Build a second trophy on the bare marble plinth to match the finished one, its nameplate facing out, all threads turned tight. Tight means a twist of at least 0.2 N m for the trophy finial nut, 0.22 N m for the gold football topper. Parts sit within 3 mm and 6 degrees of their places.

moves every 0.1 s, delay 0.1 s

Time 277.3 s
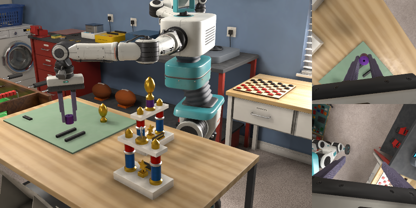C521 R566605806500600500540500592128e498548777 L417629550499600500405499469030e490563552

L540484466
L540484466
L540483466
L540483466
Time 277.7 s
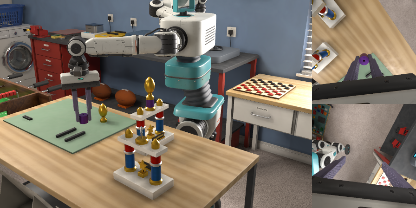C521 R566605806500600500540500592128e497548777 L434622535500600500405500469030e506557549

L540484467
L540484467e526496503
L541484466e525498504
L541484467e521496504
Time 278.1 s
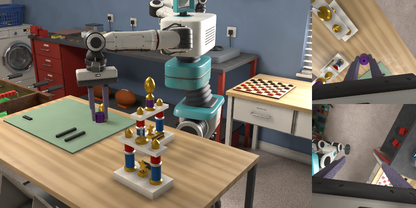C521 R566605806500600500540500592128e498548777 L452615520499600500405500469030e519553550

L541484467e519495505
L540484467e514496504
L541484467
L541484467
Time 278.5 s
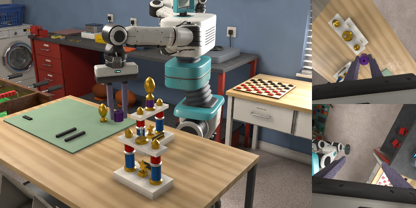C521 R566605806500600500540500592128e498548777 L470608506499600501405500469030e527552552

L539485468
L532493475
L522502482
L511506490
